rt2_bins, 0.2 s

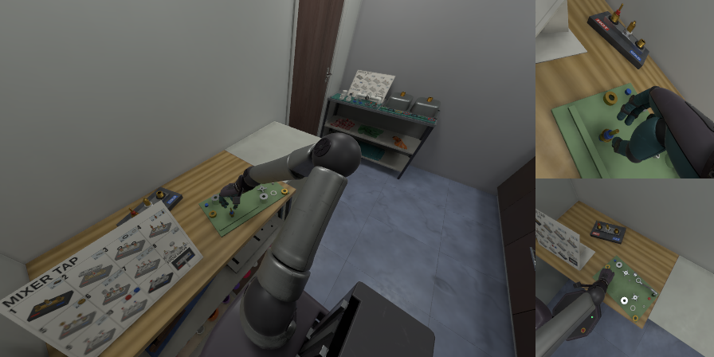R 463 -211 92, 3 1 -100, 93 37 3, 26, tips 15 26 124, 24 67 126, 6 67 125, -10 40 66, -21 39 60. Base. Camera -6 88 756, 46 -56 -68, -77 -64 0

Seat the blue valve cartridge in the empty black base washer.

0 128 128 119 128 128 128 185 128 128 128 128 128 128 128 128 128 128 128 128 128 128 128 128 128 128
